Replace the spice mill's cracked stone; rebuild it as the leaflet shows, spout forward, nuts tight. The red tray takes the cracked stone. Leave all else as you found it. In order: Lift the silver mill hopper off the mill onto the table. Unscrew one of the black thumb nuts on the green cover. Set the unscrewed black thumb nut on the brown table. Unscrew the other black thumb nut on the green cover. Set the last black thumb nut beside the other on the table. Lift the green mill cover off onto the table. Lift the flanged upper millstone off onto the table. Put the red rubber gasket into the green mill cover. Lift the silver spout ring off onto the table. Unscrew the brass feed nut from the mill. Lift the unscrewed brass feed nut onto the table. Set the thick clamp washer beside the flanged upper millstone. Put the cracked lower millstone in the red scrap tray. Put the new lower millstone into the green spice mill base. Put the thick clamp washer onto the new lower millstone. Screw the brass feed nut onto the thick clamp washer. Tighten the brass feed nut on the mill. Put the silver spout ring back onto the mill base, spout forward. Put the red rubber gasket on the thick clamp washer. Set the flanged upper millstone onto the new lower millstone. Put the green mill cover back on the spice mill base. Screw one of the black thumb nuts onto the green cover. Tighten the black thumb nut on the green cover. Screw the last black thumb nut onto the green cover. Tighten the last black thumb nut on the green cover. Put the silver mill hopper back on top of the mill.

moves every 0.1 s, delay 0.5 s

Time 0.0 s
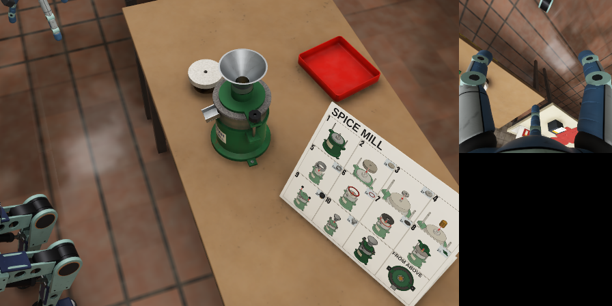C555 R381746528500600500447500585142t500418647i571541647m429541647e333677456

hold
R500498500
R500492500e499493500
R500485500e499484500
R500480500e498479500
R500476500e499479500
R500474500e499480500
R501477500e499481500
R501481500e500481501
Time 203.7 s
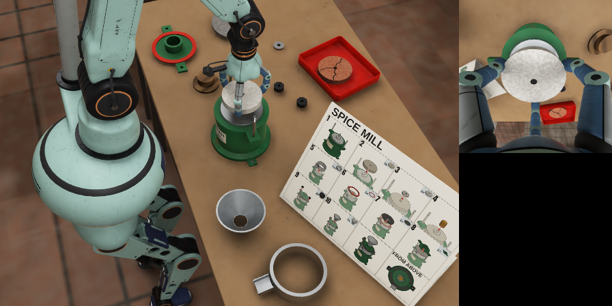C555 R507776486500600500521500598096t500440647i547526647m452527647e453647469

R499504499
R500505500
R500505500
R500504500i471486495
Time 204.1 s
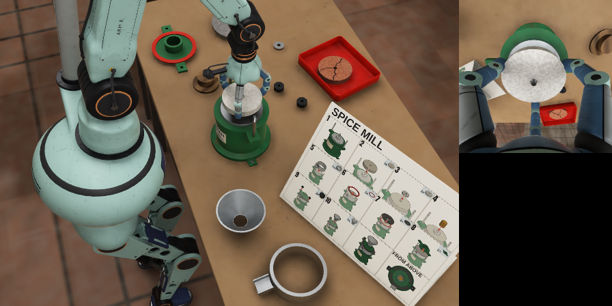C555 R507778486500600500521500598096t500440647i547526647m452527647e455647469

R500504500
R500503500
R500499500
hold
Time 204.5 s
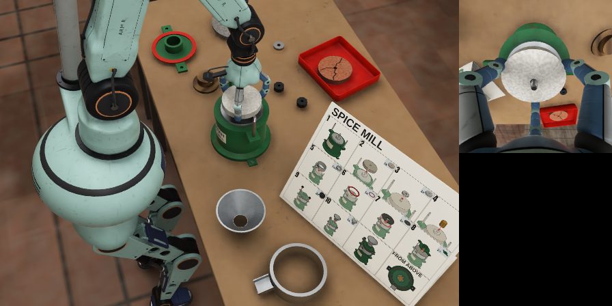C555 R507780486500600500521500598096t500440647i547526647m452527647e457648470

hold
hold
hold
hold
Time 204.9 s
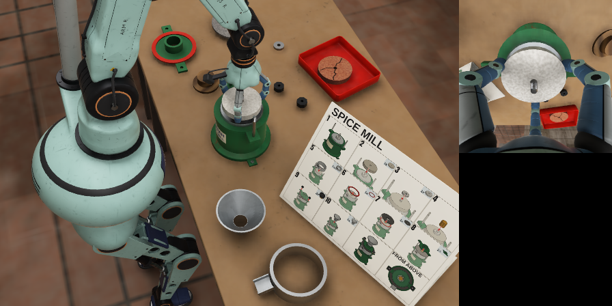C555 R506782486500600500521500598096t500441647i547527647m452527647e459649470

R500500500t500510500i485492499m515492499
Rt500501500i500500501m500500501
Rt500498500i502501500m498501500
Rt500496500i503502500m497502500
Rt500491500i509506500m491505500
Ri509506500m491505500
Rt500497499i506504499m494503499
Rt500501500
Rt500502500
hold
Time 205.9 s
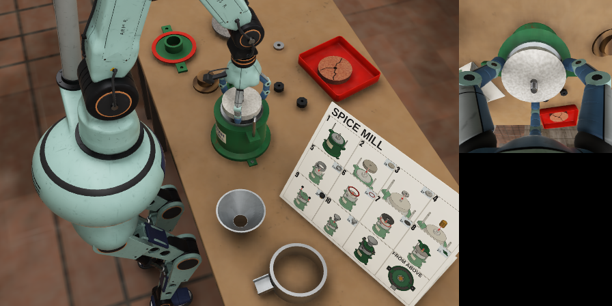C555 R507782486500600500521500598104t500437647i550529647m449529647e458648470

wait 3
R500499500
R500494500
R500485500
R500475500
R500467500
R500468500
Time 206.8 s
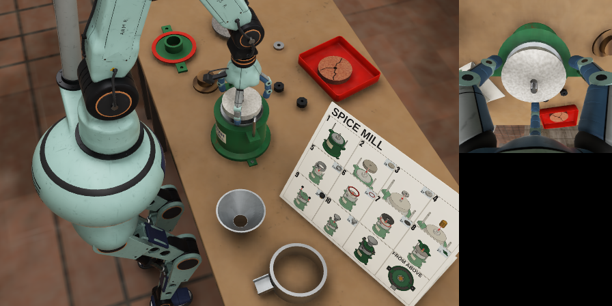C555 R507782486500600500521500598118t500433647i558533646m442533646e458649470

R500476500
R500487500
hold
hold
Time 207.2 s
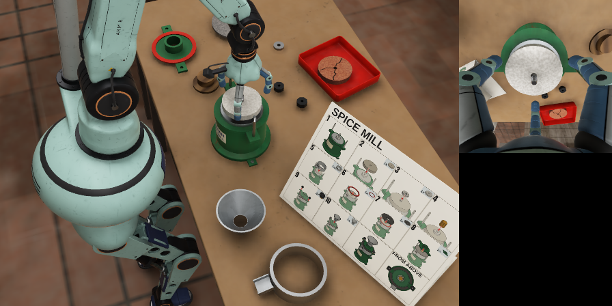C555 R507775486500600500521500598118t500433647i558533646m442533646e453647468

R500500500
hold
R501496503t500512500i489494500m511494500
R503489509
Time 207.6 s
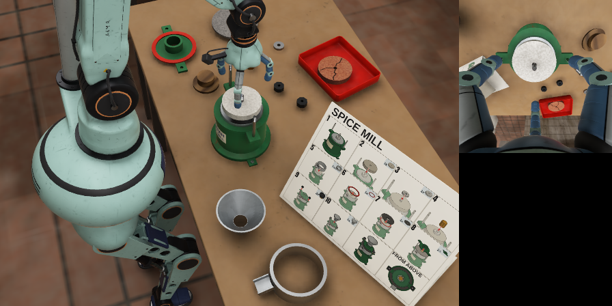C555 R506765486500600500521500598118t500433647i558534646m442533646e444645466

R508487521t500510500i489494500m511494500
R514492536t500505500i489494500m511494500
R518501546t500503500i489493499m511494499
R519507550500500500500t500504500i490494496m511494496
